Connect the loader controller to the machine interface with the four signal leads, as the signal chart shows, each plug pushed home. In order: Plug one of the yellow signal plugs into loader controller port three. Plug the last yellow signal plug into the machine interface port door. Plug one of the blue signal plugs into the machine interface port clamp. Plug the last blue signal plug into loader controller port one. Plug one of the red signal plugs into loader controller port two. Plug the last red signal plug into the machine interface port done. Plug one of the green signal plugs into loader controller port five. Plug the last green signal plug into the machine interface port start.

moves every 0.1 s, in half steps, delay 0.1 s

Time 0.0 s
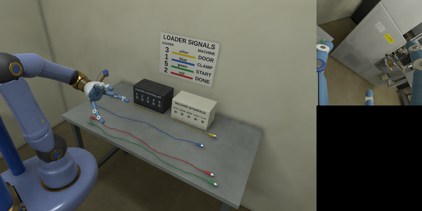C533 R457614426580514441447468421142t500418647i571541647m429541647e387565394

hold
B502503501
B506511505
B511522510
B516532515
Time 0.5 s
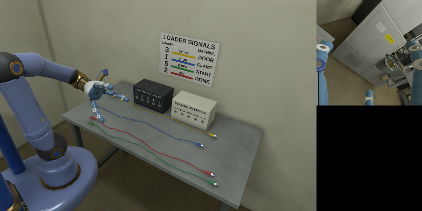C533 R456614429580515442448469421142t500418647i571541647m429541647e386565396

B521541519
B525549523
B527556525
B529560527
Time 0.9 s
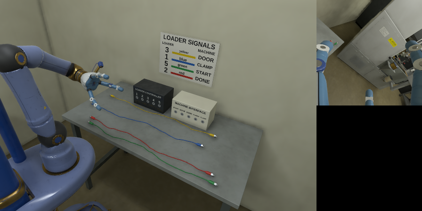C533 R447614453583514447453468418142t500418647i571541647m429541647e379565413

B530561528
B530560527
B528557525
B525551523
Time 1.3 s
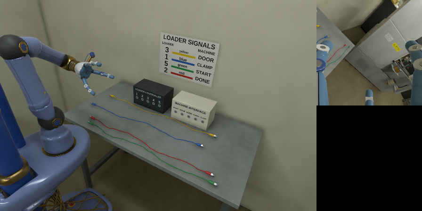C533 R432614483587514453459468414142t500418647i571541647m429541647e368565439

B522544520
B518535516
B512524511
B506512506
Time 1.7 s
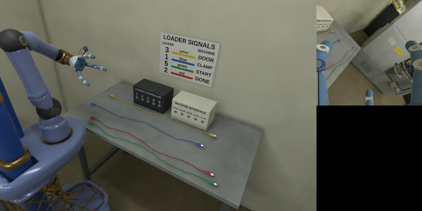C533 R420614504590514458464468412142t500418647i571541647m429541647e357565457

hold
hold
hold
hold
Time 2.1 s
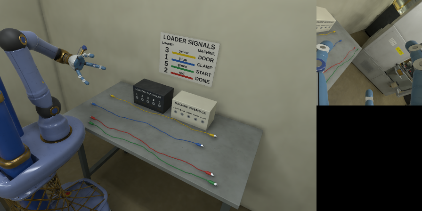C533 R419614505590514459465468412142t500418647i571541647m429541647e356565460

hold
R500508500e500508500
R500520500e500522500
R500534500e500536500
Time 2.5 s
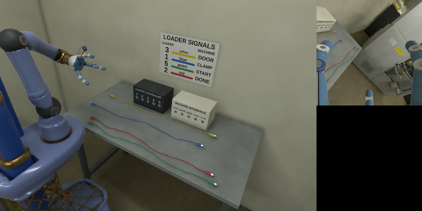C533 R418616505590514459465468412142t500418647i571541647m429541647e356566460

R500546500e501542501
R500556500e504544507
R500552500e504544504
R500546500e501544501
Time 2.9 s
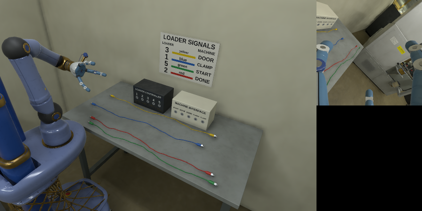C533 R419626505590514459464468412142t500418647i571541647m429541647e356574461

R500542500e500544500
R500542500e499544499
R500544500e500544500
R501542499e499544499
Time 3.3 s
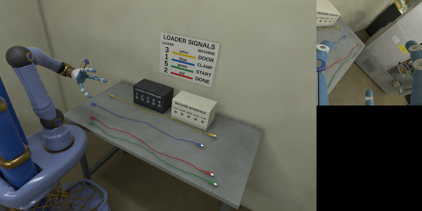C533 R418635505590514459465468412142t500418647i571541647m429541647e357583461

R501540499e499544499
R500540500e499544499
R500542500e500544500
R500538500e497544497
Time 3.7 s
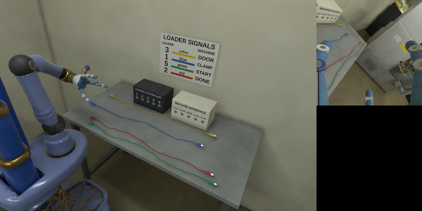C533 R419644505590514459465468412142t500418647i571541647m429541647e356592461

R500526500e495540494
hold
hold
hold
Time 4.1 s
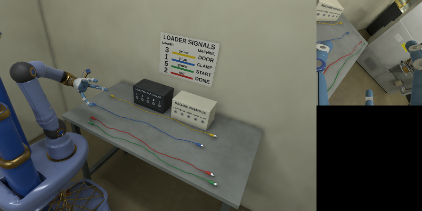C533 R419648505590514459464468412142t500418647i571541647m429541647e356600460

hold
hold
R500502503t500503500i498499500m502499500
R501504504t500508500i493496500m507496500
Rt500512500i490494500m510494500
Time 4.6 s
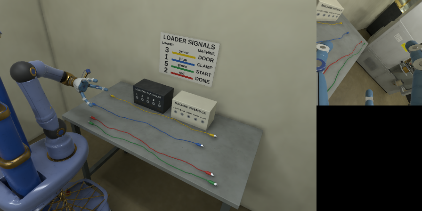C533 R419648505590514459465468412142t500419647i570540647m430540647e356599460

Rt500511500i491495500m509495500
Rt500508500i491495500m509495500
R499500501t500506500i491495500m509495500
Rt500505500i491495500m509495500
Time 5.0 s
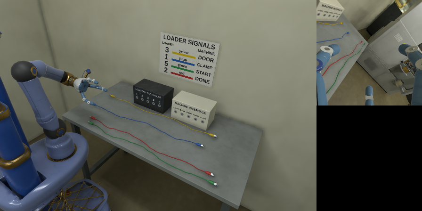C533 R419649506590514459465468412119t500432647i559534647m441534647e356599461

R500500500t500505500i491495500m509495500
Rt500506500i491495500m509495500
Rt500507500i491495500m509495500
Rt500508500i490495500m510495500
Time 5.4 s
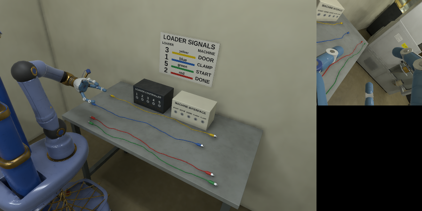C533 R419649506590514459465468412098t500439647i548528647m452528647e356599461

R500506503504502502500t500508500i490494500m510494500
R502516509515504505500t500508500i490494500m510494500
R502528517528508507500t500508500i489494500m511494500
R502540523539514511500t500509500i489494500m511494500
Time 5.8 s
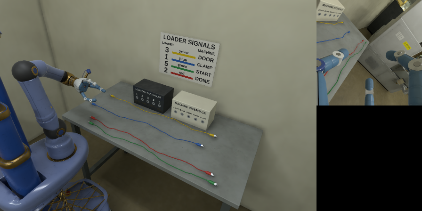C533 R419650507589518458464472411074t500449647i537521647m463521647e357599462

R500554533550522514500t500512499i489493499m511493499
R496564541563530516500t500512499i495497499m505497499
R492572551571542516500t500513500i495497500m505497500
R484580560578554518500t500512500
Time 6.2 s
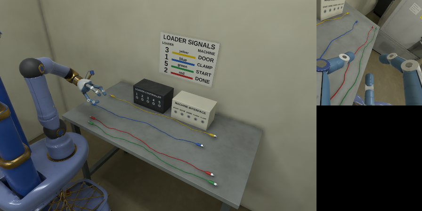C533 R418662513580540455451500413048t500462646i525514647m475514647e362598469

R478584574581566518500t500503499i493496498m507496498
R473582584581578518500t500501500i499499500m501499500
R468576593581592518500t500502500i497498499m503498499
R466570606578604521500t500512497i489494495m511494495
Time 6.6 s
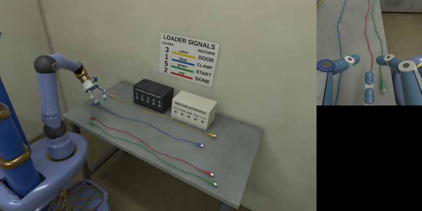C533 R413680527552573456417533455035t500470646i520512646m480512646e372600481

R470560616571612522500t500502500i502501500m498501500
R475552625562620524500t500500501
R484540628551626527500t500496502e564532550
R495528629541624530500e564534544
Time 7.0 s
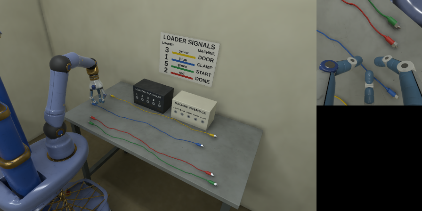C533 R405694552511596474414522545029t500475646i519511645m481511645e384604493

R506518624534620531500i501501501m499501501e558534537
R514512617528614534500e551534532
R522506604521604535500e545532526
R528502593515592535500e541530522
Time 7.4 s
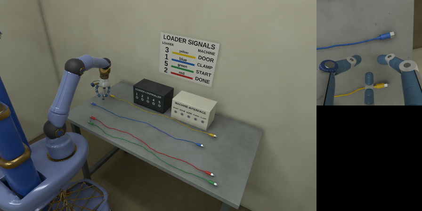C533 R405698578479598502479494598036t500474647i523513647m477513647e396612502

R531498579511578530500e535526517
R529498562507564526500e529522511
R525496545506548522500
R517498531505532514500
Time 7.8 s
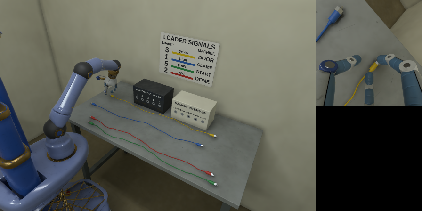C533 R411699596466591524539490592036t500474647i522513647m478513647e404618507

R509498516504516507500
hold
hold
hold
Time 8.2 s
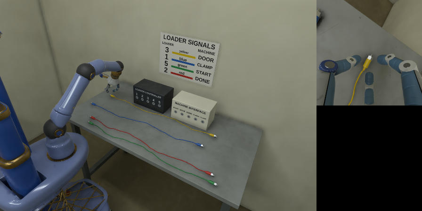C533 R413698600464588531553492585036t500474647i522513647m478513647e406620508

hold
R508514512507500496500
R516530521513498494500
R517544522517498492500
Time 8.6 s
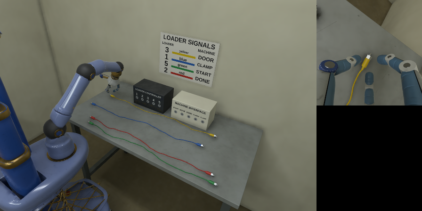C533 R414700602466587534552488584036t500474647i522513647m478513647e406620508

R512550516517498492500
R507546507515498492500
R503536503510500493500
R501526501509500495500
